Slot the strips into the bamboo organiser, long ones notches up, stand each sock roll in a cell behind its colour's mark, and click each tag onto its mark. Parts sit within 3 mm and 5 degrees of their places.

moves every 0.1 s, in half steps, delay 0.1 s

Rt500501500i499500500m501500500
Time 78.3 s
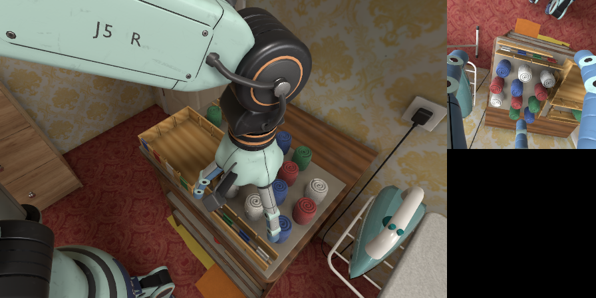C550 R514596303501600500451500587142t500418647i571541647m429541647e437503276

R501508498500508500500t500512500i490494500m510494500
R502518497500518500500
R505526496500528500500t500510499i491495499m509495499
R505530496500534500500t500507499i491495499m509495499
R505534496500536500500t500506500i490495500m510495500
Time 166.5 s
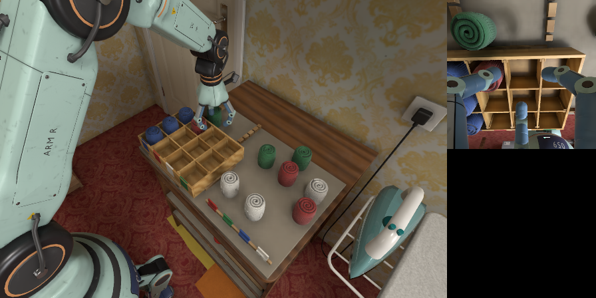C550 R498638392500600501523501403061t500461646i533519646m467519646e461525331

R590500440
R590500440
R590500440
R589500441
R590502440
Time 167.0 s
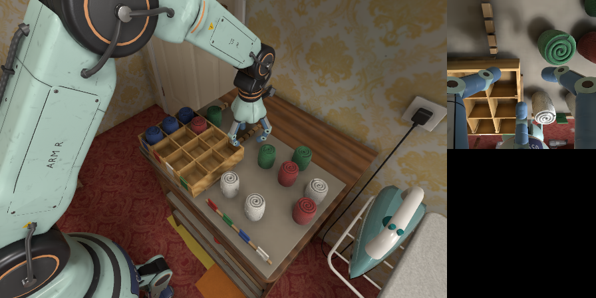C550 R523638375500600501523501403061t500461646i533519646m467519646e471526324

R589502441
R587502443
R582508447
R571514451
R549522467
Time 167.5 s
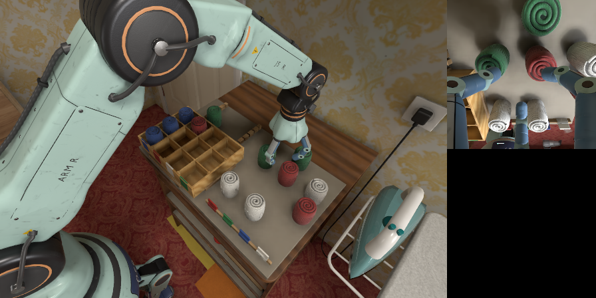C550 R547639359500600500523500403061t500461646i533519646m467519646e482532318

R525526484
R510516493
hold
hold
R499500502500502500500
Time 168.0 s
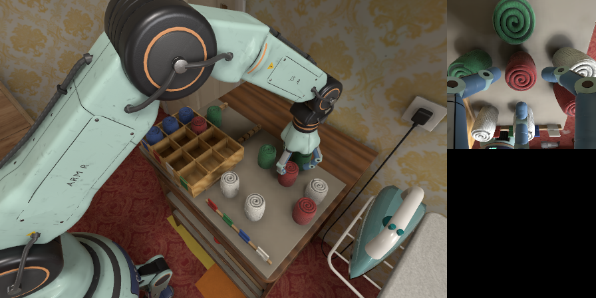C550 R552643355501600500523500403061t500461646i533519646m467519646e487536317

hold
R500500500
R500502500
R500514500
R500528500t500504500i497498500m504498500
R500530500
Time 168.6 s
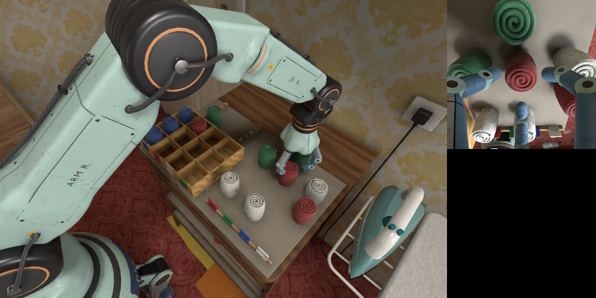C550 R552644355501600500522500402061t500461646i533519646m467519646e487537318

R500526500t500504500i497498500m504498500
R500514500t500504500i497498500m504498500
Rt500504500i497498500m503498500
Rt500504499i495497499m506496498
R500502500t500514495i483490493m518489492
